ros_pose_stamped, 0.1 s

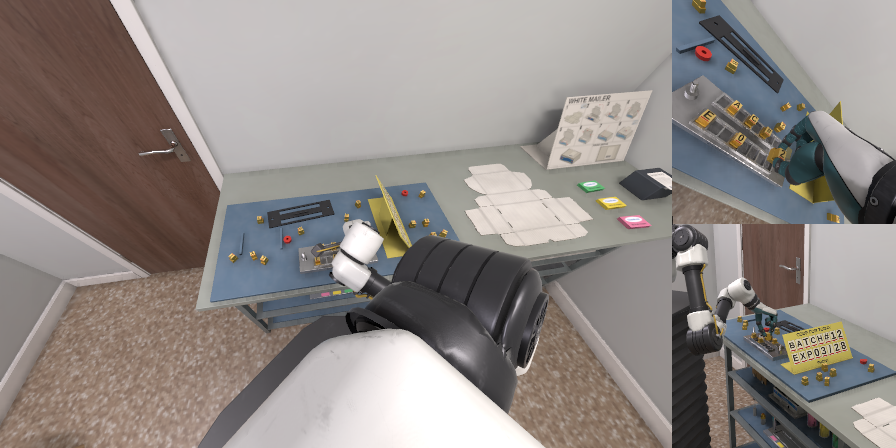R 253 -357 952, -10 -14 -99, 80 -60 0, 4, tips 15 33 124, 16 59 125, 7 45 63, -10 42 56, -22 41 51. Base. Head -46 53. Camera 41 -58 1548, 42 -43 -80, -72 -70 0
pose: {position: {x: 0.2535, y: -0.3571, z: 0.9524}, orientation: {x: 0.890, y: 0.447, z: -0.076, w: 0.038}}
gripper: {position: 0.0041}
thumb: {thumb_x: 0.0154, thumb_y: 0.0330, thumb_z: 0.1236}
index: {index_x: 0.0161, index_y: 0.0590, index_z: 0.1250}
middle: {middle_x: 0.0067, middle_y: 0.0452, middle_z: 0.0629}
ring: {ring_x: -0.0104, ring_y: 0.0423, ring_z: 0.0563}
little: {little_x: -0.0219, little_y: 0.0414, little_z: 0.0513}
base: {forward: 0.0000, left: 0.0000, turn_left: 0.000}
head: {pan: -0.800, tilt: 0.921}

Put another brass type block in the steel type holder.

pose: {position: {x: 0.2533, y: -0.3573, z: 0.9387}, orientation: {x: 0.890, y: 0.447, z: -0.075, w: 0.038}}
gripper: {position: 0.0000}
thumb: {thumb_x: 0.0168, thumb_y: 0.0440, thumb_z: 0.1200}
index: {index_x: 0.0176, index_y: 0.0476, index_z: 0.1209}
middle: {middle_x: 0.0066, middle_y: 0.0447, middle_z: 0.0634}
ring: {ring_x: -0.0106, ring_y: 0.0425, ring_z: 0.0560}
little: {little_x: -0.0212, little_y: 0.0407, little_z: 0.0519}
